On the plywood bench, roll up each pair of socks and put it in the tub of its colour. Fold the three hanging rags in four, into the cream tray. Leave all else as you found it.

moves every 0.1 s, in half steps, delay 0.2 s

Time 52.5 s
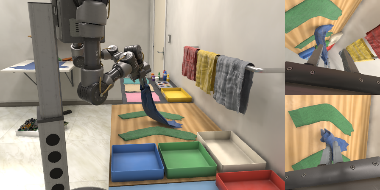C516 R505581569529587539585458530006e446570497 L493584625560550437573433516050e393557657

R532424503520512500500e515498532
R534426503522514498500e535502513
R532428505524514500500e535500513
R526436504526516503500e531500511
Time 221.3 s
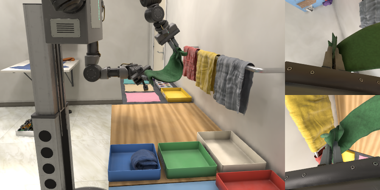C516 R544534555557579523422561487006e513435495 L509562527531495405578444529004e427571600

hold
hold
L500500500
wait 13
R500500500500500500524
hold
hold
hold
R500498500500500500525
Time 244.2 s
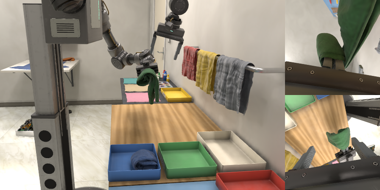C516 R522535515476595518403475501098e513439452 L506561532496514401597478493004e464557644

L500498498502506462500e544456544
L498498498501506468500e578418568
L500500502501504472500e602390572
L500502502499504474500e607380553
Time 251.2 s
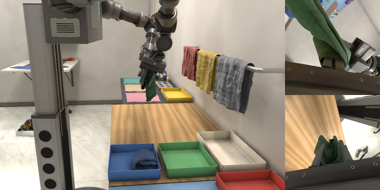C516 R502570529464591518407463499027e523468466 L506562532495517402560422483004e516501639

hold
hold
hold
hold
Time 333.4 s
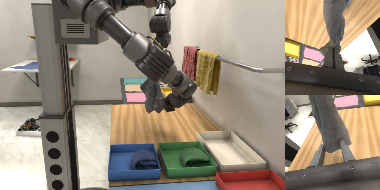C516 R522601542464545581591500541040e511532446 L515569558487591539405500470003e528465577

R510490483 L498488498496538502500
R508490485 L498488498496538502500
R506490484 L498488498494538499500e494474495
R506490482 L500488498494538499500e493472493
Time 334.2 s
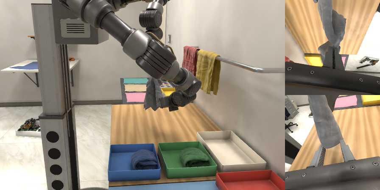C516 R525597535464546581591499541040e511528441 L514565557506594534402499520003e525457575

R504484478 L500490498496538500500
R504484480496502498500 L498490498496538500500
R504482478496502498500 L498488498498538500500
R504480478 L500488500500538500500
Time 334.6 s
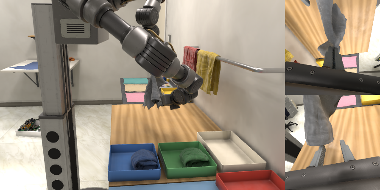C516 R526594531465547581592500540040e510526436 L514563557513595529410499544003e525454575

R504480478496502500500 L500488500500538500500
R504480480496502500500 L500488500500536500500
R504480480496502500500 L498488500500538500500
R504480480496502498500 L498486498500538500500e505504513
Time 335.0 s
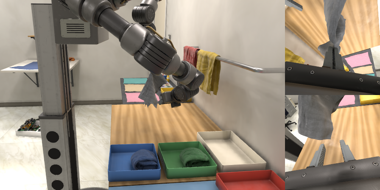C516 R527591527467550580592500538040e510523432 L514561557520595524424500565003e524451576

R504478480496502498500 L498486498500540500500
R504478480496504498500 L500488498500540500500
R504478482 L500490500500540500500
R502478482498502500500 L498490498500538500500
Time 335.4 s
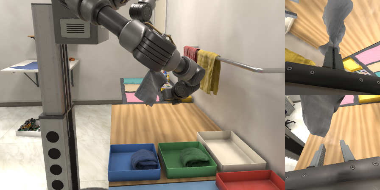C516 R528587523469552579593500537040e509520427 L514558556525595518443500582003e525451578

R502476482496502500500 L498490498500538500500
R502476482496502500500 L500490498500538500500
R504478482496502500500 L500492500500538500500
R504478484496502500500 L500492498500538500500
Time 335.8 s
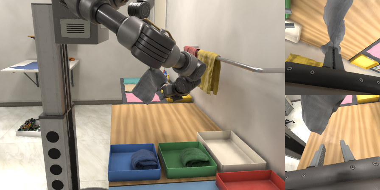C516 R528583519470554579594500535040e507517423 L514556556529595511466499594003e525450580

R503476486496502498500 L500494498498538498500
R501476486496502498500 L500494496498538498500
R501476488 L500494498498536496500
R501476488498502500500 L500494496498536496500
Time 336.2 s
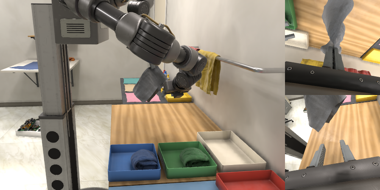C516 R529578516472556578594500534040e507513420 L514555556532595503491500600003e526449584

R501474488 L500494498499538494500
R501474488e499478486 L500496496498538496500
R501474490 L500496496498538496500
R499474490 L500496496498540496500e508506537
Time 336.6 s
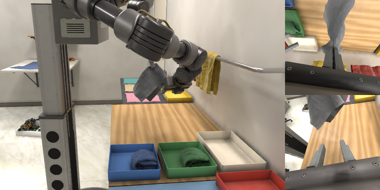C516 R529574514473557577594500533040e506511418 L514554555534594495512501599003e527450587

R499474492 L500496498497540494500
R499472492 L500496498497538494500
R499472492 L498496498498538496500
R499472492 L498496496498538496500
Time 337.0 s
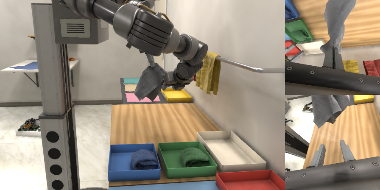C516 R529569512473557577594500533040e505507415 L514553554534593484540501592003e529452596

R497472492 L500498496498538496500
R497472492 L500498498498536496500
R499476494 L500498498498530496500
R498482498 L500498498498524496500
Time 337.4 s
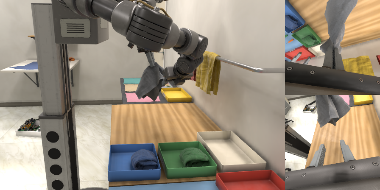C516 R529563510473558577594500533040e504504412 L514553553532591475562500579003e531457607

L500500498498514498500
hold
hold
L498500500
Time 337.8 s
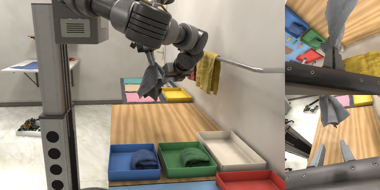C516 R528560510473558577594500533040e504503412 L514553553530590470572500570003e531460613

hold
hold
hold
hold
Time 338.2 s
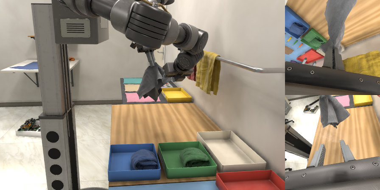C516 R528560510473557577594500533040e504503412 L514553553530591470572500570003e531460613

hold
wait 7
R498498500
R497494506498502500500
R495490514494504497503
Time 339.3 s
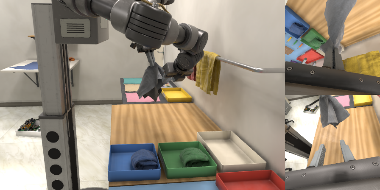C516 R528560510473557577594500533040e504503412 L514553553530591470572500570003e531460613

R490486525490506497500
R487482533488506497500
R484480539486508497500
R486482541484508496500
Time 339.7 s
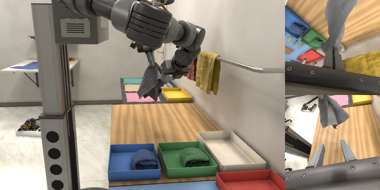C516 R527558513476562575595501530043e505502413 L514553553530591470572500570003e531460613

R486486541482510496500
R486490541482510496504
R486492541482510494500
R486494541482510494506
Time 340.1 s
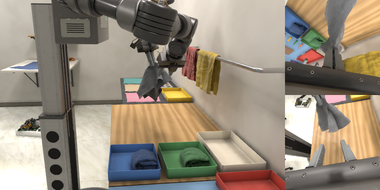C516 R524555521482570569597501524043e510501417 L514553553530591470572500570003e531460613

R488496543480510494500
R490500543480510496500
R494502544480510496500
R494508542484510496500e540484564
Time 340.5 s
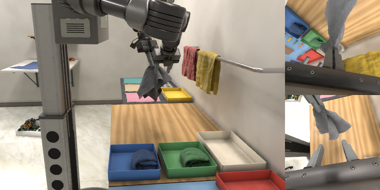C516 R522555529489579561599500517049e518499427 L514553553530591470572500570003e531460613

R494518538490506497500
R495530532
R496538524
R496540520
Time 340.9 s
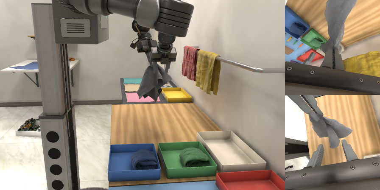C516 R521558537493583555599500513049e524499437 L514553553530591470572500570003e531460613

R496536516
R499528514
R499516508
hold
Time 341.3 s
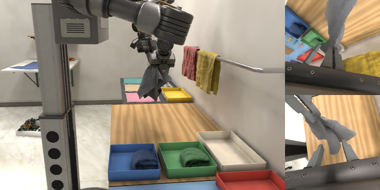C516 R520565540493583555599500513049e523504441 L514553553530591470572500570003e531460613

hold
hold
hold
hold
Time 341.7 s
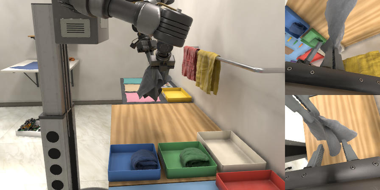C516 R520565540493583555599500513049e523505441 L514553553530591470572500570003e531460613

hold
hold
hold
hold
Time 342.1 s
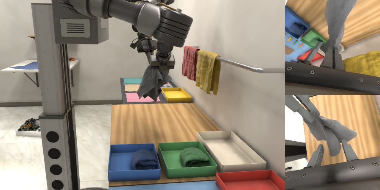C516 R520565540493583555599500513049e523505441 L514553553530591470572500570003e531460613

hold
hold
hold
hold
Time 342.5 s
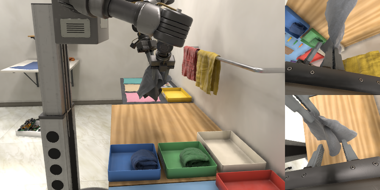C516 R520565540493583555599500513049e523505441 L514553553530591470572500570003e531460613

hold
hold
R500500500500500500487
R502502502500500500475
R504504502
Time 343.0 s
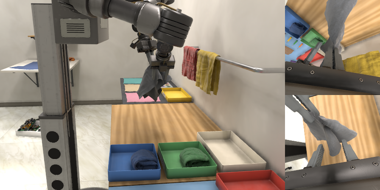C516 R520565540493583555599500513049e523505441 L514553553530591470572500570003e531460613

hold
R502502502
hold
R500500500500500500490
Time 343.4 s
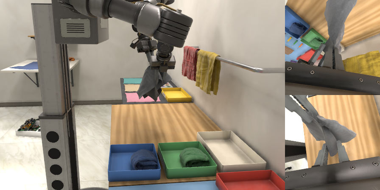C516 R521566541493583555599500513024e523505441 L514553553530591470572500570003e531460613

R500500500500500500490
R500500500500500500497
hold
hold
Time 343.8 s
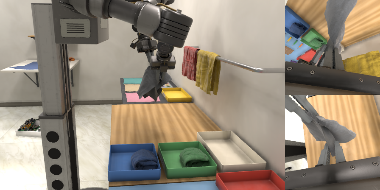C516 R521566541493583555599500513010e523505442 L514553553530591470572500570003e531460613

hold
R498500500500500500495
R498498500500500500495
hold
hold
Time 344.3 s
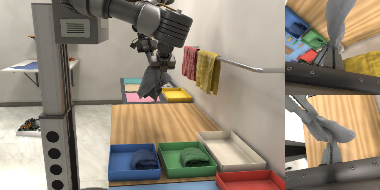C516 R521566541493583555599500513003e523505442 L514553553530591470572500570003e531460613

R500500500
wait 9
R500500500
hold
hold
hold
hold
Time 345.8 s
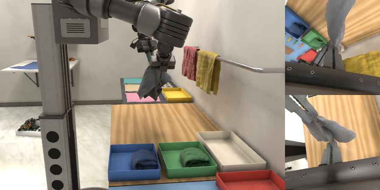C516 R521566541493583555599500513003e523505442 L514553553530591470572500570003e531460613

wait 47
R500500500500500500505
hold
R500500500500500500495
hold
hold
hold
